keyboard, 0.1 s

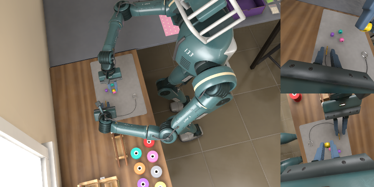R -194 1322 622, 7 93 -36, -98 -1 -22, 19. L -247 1408 571, -14 63 77, 99 1 17, 22. Base. Camera 1444, -4 91 41, 100 4 0

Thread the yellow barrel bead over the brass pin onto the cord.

R> a2 r3 w3 i1 x19 L> f1 w1
